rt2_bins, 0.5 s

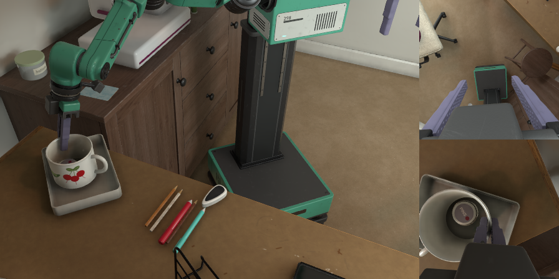R 240 -744 78, 7 -27 -96, -97 -26 0, 7. L 476 -18 386, 0 0 -100, 0 -100 0, 80. Camera 1092 -668 774, -70 26 -66, 34 94 0

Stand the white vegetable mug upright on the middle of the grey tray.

0 128 128 121 128 128 128 255 128 128 128 128 128 128 0
